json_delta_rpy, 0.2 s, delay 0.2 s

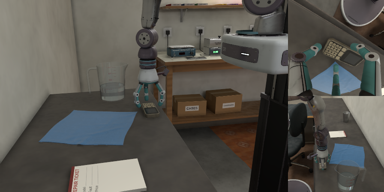R 361 -160 29, 0 0 -100, 2 100 0, 73, tips 0 -43 123, 38 22 123, -38 22 123. Camera 504 660 318, -15 -94 -31, -99 16 -2

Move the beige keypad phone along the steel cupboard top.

{"arm": {"position": {"x": -0.3, "y": -0.4, "z": -6.1}}}
